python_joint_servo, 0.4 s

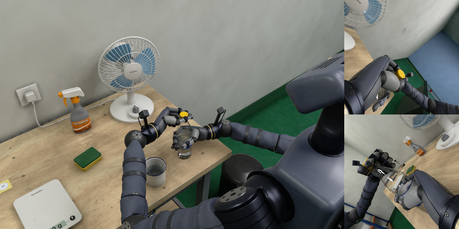R joints 23 20 -34 80 122 -45 -1, 518 28 973, -34 94 5, 94 34 0, 9, tips 16 28 121, 21 57 122, 3 47 123, -12 52 120, -28 75 109. L joints 43 28 -45 85 124 -51 13, 523 -23 1079, -53 -84 -8, -84 54 0, 0, tips 21 -36 122, 17 -53 122, 6 -45 58, -10 -43 56, -22 -42 51. Torso joints 751. Camera -119 570 1849, 59 -47 -66, -62 -78 0
right.servo_j([0.397, 0.341, -0.597, 1.397, 2.128, -0.787, -0.017])
right.gripper.move(0.009)
right.move_thumb(0.016, 0.028, 0.121)
right.move_index(0.021, 0.057, 0.122)
right.move_middle(0.003, 0.047, 0.123)
right.move_ring(-0.012, 0.052, 0.120)
right.move_little(-0.028, 0.075, 0.109)
left.servo_j([0.744, 0.487, -0.789, 1.476, 2.163, -0.890, 0.230])
left.gripper.move(0.000)
left.move_thumb(0.021, -0.036, 0.122)
left.move_index(0.017, -0.053, 0.122)
left.move_middle(0.006, -0.045, 0.058)
left.move_ring(-0.010, -0.043, 0.056)
left.move_little(-0.022, -0.042, 0.051)
torso.move(0.751)

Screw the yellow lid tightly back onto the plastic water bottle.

right.servo_j([0.585, 0.284, -0.649, 1.100, 2.203, -1.207, -0.069])
right.gripper.move(0.000)
right.move_thumb(0.019, 0.062, 0.107)
right.move_index(0.020, 0.044, 0.118)
right.move_middle(0.004, 0.041, 0.121)
right.move_ring(-0.012, 0.050, 0.119)
left.servo_j([0.899, 0.337, -0.807, 1.127, 2.266, -1.330, 0.072])
left.move_thumb(0.020, -0.068, 0.105)
left.move_index(0.023, -0.026, 0.107)
left.move_middle(0.007, -0.045, 0.063)
left.move_ring(-0.011, -0.042, 0.056)
left.move_little(-0.022, -0.042, 0.050)
